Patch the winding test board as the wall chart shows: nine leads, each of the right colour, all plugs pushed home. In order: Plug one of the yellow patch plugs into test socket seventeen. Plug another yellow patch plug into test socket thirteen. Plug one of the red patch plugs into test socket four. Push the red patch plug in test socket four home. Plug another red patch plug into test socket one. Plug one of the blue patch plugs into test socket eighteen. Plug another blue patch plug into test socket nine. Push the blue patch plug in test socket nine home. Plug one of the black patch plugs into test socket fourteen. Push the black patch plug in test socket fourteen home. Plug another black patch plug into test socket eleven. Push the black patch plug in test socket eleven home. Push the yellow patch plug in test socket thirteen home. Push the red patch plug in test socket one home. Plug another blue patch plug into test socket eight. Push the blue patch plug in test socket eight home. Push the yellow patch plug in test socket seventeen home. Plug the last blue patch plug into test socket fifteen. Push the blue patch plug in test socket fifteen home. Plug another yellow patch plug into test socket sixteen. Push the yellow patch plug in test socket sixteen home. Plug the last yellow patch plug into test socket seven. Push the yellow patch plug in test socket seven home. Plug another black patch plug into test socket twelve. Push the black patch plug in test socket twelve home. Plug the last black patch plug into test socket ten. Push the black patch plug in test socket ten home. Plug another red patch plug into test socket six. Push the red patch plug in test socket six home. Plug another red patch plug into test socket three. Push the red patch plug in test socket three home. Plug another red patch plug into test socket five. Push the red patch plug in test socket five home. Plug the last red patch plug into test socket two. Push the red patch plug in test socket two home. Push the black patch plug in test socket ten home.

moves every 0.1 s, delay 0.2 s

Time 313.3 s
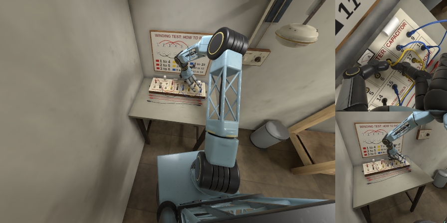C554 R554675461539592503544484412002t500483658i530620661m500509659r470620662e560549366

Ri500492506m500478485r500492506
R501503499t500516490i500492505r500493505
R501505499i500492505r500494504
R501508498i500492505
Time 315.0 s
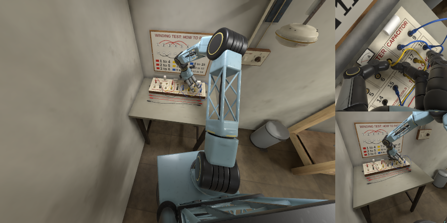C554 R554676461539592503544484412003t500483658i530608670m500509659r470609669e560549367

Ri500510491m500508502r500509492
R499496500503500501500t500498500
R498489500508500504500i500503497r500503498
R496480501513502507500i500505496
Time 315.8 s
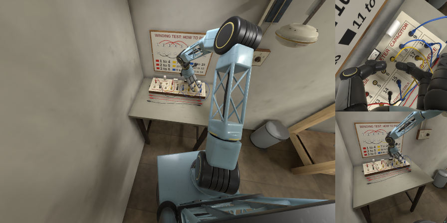C554 R550661463526594524537513408020t500477658i530625657m500520660r470625657e563535355

R472444507503503514500
R458458494500502512500
R443482477496502507500
R433501466492502504500
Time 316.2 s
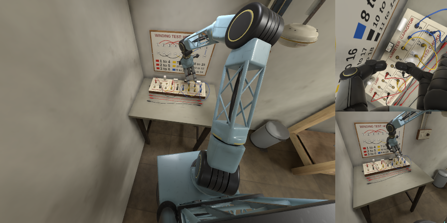C554 R538642464512596527528522407020t500477658i530625657m500520660r470625657e565527347

R431507463491502503500
R433507462491502502500
R432508461491503502500
R431509461491504502500
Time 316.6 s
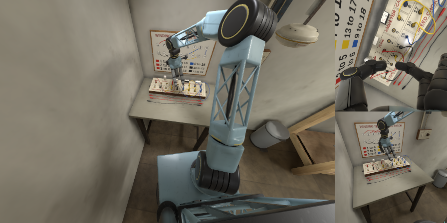C554 R505644447508599514524512404020t500477658i530625657m500520660r470625657e555526346

R433508461491507503500
R433508462491509503500
R433510462491509503500
R439520466492508504500
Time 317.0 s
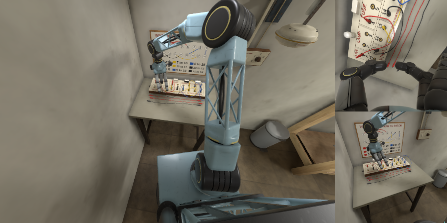C554 R480647432506600502514502401020t500477658i530625657m500520660r470625657e542528349

R451536472494507504500
R467547481496505503500
R482552491
R494545497499501501500
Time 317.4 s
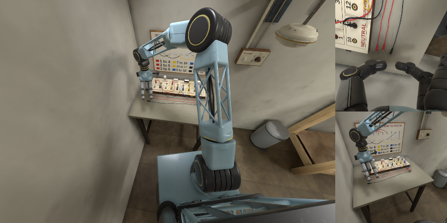C554 R458660419502600493503493400020t500477658i530625657m500520660r470625657e532535355

R500533500
R501519500
R501508500
hold
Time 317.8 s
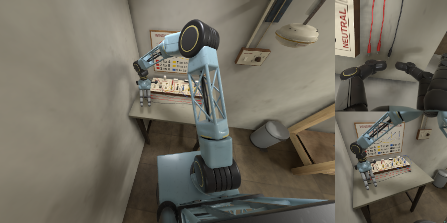C554 R456675418501600492502492400020t500477658i530625657m500520660r470625657e529542360

hold
hold
R501505500500505500500m500499499
R502512499500510500500t500502499i500498502m500496498r500499501
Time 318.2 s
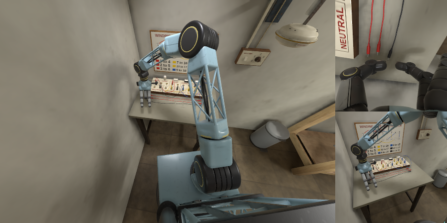C554 R456676418501600492502492400020t500477658i530625657m500520660r470625657e529542361

R503519499500515500500t500501500i500500499m500498500r500499500
R503522498500517500500i500499500m500499500
R502522499500513500500t500503499i500498502m500496498r500498502
R501520498500508500500t500500501i500503497m500500501r500503497
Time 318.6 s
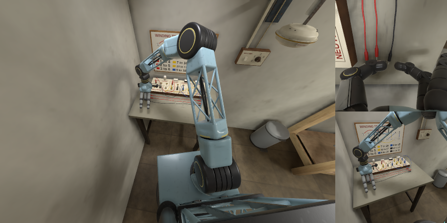C554 R457683418499600492482492402017t500478657i530622660m500518660r470621660e527544362

R501514495t500501501m500501501
R500509492i500505496r500505496
R498506490i500503497
R498508489i500504496
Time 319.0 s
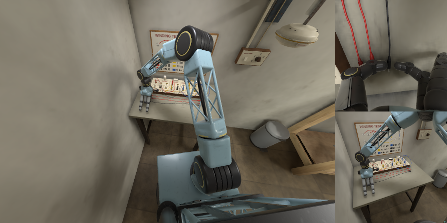C554 R457690415499600493475493404015t500479658i530622659m500518660r470622659e525546363

R499510492i500502498
R500510497t500499500
R500508498
Rt500498502
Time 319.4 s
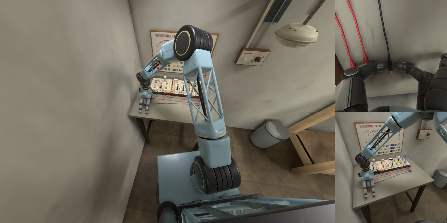C554 R457692413499600493475493403014t500481656i530625656m500518660r470625657e524545362

Rt500498503
Rt500498504m500501501
R500506498m500499501
Rt500502503m500496501
